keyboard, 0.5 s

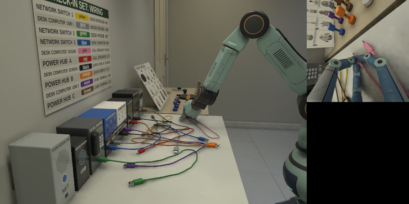R 163 368 1273, -28 59 76, 20 81 -55, 5, tips 0 -9 146, 11 2 144, -12 2 144. Base. Camera 381, 0 22 98, 100 1 0

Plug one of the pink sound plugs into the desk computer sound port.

> a1 r30 s14 q2 x5 index -1 -1 -1 middle 1 -1 -1
